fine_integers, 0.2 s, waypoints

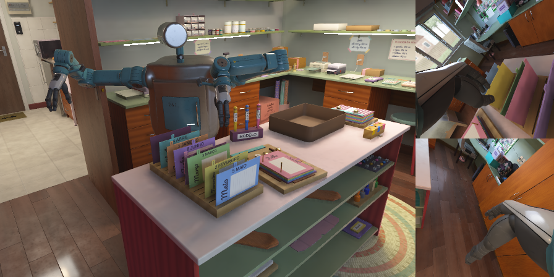R 432 -477 1049, 0 0 -100, 100 0 0, 96, tips 15 -12 123, 21 106 124, 4 106 125. L 571 269 1037, 16 5 -99, -94 -29 -17, 18, tips 15 -31 125, 21 -63 125, 4 -63 125. Base. Camera 1562 395 1385, -91 -17 -38, -17 99 -3
43190,-47693,104888,22192,22213,-32,9600,1501,-1200,12308,2122,10562,12426,403,10632,12533,57120,26922,103670,-24130,17913,-1533,1778,1523,-3053,12464,2102,-6327,12520,385,-6336,12495,0,0,0

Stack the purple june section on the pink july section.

43167,-47714,104847,22194,22222,-16,9600,1500,-1198,12309,2123,10560,12426,403,10630,12534,57152,20840,103670,-26964,14468,-619,1783,1512,-3018,12467,2101,-6301,12520,387,-6342,12492,17,-12,-12
